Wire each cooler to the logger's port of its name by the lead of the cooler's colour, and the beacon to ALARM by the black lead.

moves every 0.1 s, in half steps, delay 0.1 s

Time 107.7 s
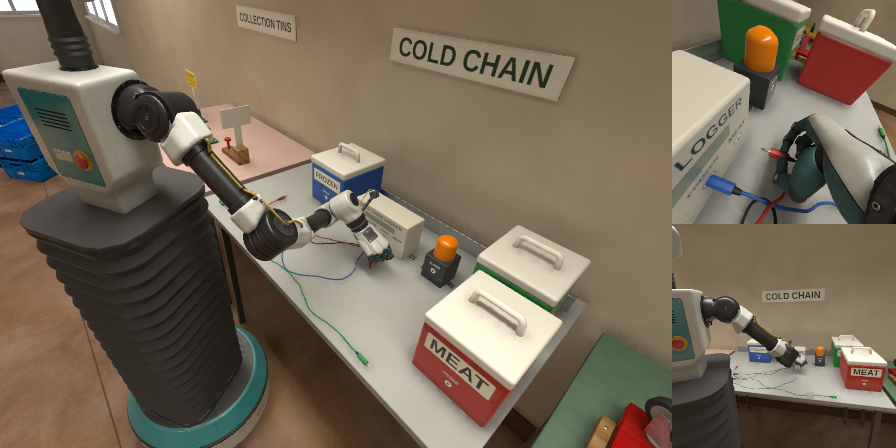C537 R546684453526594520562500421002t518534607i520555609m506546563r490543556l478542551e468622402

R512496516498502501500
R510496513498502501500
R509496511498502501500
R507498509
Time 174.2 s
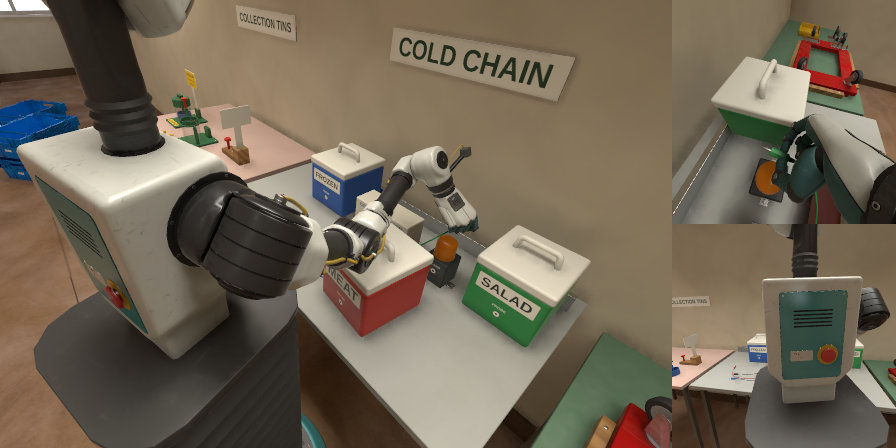C537 R594638436526589537555518418001t519534606i521555609m506545563r489543556l478542551e513613383

hold
hold
R502498463500498500500
R508500423501498502500
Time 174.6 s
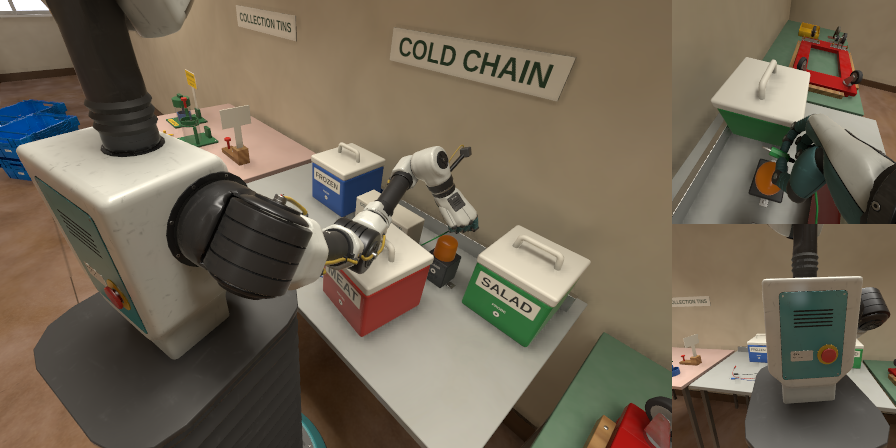C537 R594638435526589537555517419001t519534606i521555609m506545563r489543556l478542551e513613382

R512502392502496503500
R511500385504496502500t500507495i500489493
R510506380502496503500t500506496i500490494
R508516387501494504500t501507495i500488493
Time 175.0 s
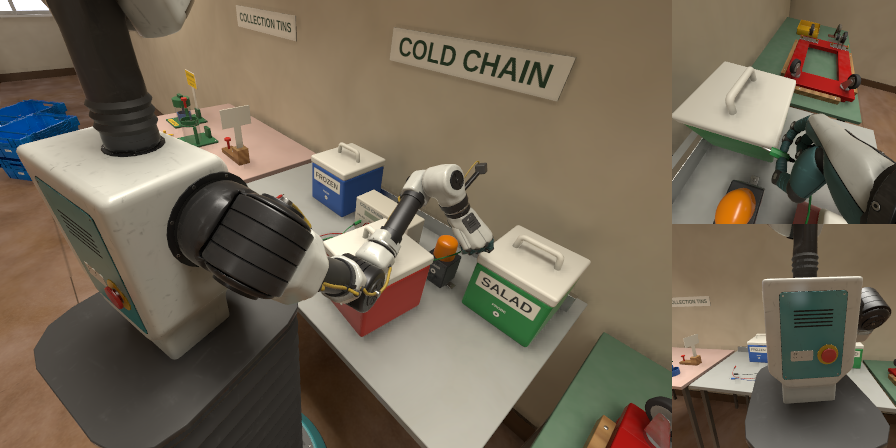C537 R596639413524589540557520420001t519534606i522555609m506545563r489543556l478542551e515625368

R508538397502494509500t500506496i499489494
R509560404503494513500t500508495i501488493
R510574409502492516500t499507495i502489493
R508578413502492516500t500506496i501490494
